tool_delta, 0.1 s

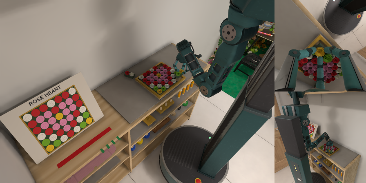R 294 869 939, 0 100 0, -53 0 -85, 26, tips 0 -22 152, 19 11 152, -17 10 152. Base. Camera 1731, 0 76 65, 100 0 0

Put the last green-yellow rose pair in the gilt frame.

R500500501500500500485t500511495i483492492m512493494 B500500500
